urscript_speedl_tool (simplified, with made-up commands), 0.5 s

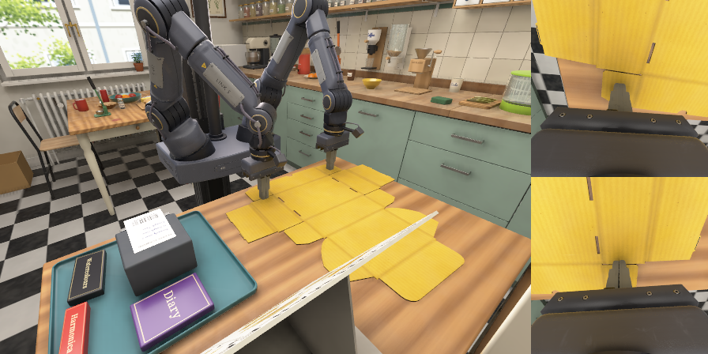R -13 404 622, 0 100 0, -82 0 -58, 0. L 217 404 795, 0 100 0, -82 0 -57, 0. Base. Camera 419, -1 49 87, 100 2 0

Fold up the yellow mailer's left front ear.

right: speedl(in_tool([0.001, 0.001, 0.000, 0.00, 0.00, 0.00]), a=5)
right: rq_move(243)
left: speedl(in_tool([-0.004, -0.069, -0.024, 0.06, 0.03, -0.28]), a=5)
left: rq_move(252)
set_base([0.000, 0.000, 0.000])
